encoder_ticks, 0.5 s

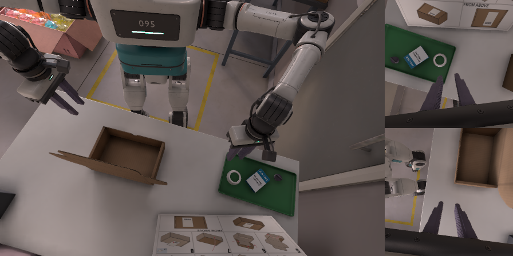R joints 130 65 -113 126 -67 84 -15, 350 -235 961, 3 13 -99, 96 -29 -1, 30. L joints 120 50 -117 93 -75 79 45, 521 294 945, 14 -3 -99, 12 -99 5, 31. Torso joints 290. Base. Camera 682 66 1548, -40 13 -91, 5 99 12
3522,2787,762,3485,1288,3006,1878,30,3416,2623,719,3108,1194,2951,2562,31,290,0,0,2048

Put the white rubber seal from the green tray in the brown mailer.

3521,2788,763,3486,1289,3007,1873,30,3356,2604,703,2984,1164,2930,2497,31,290,0,0,2048
